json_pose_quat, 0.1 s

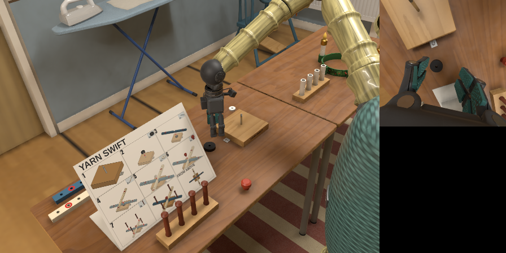R 599 -318 118, 0 1 -100, -42 91 0, 70. Base. Camera 278 706 959, 30 -73 -61, -94 -32 -9
{"arm": {"position": [0.599, -0.318, 0.118], "rotation": [0.002, -0.212, 0.977, 0.003], "gripper": 0.070}, "base": [0.000, 0.000, 0.000]}

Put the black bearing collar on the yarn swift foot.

{"arm": {"position": [0.616, -0.328, 0.084], "rotation": [0.002, -0.246, 0.969, -0.001]}}
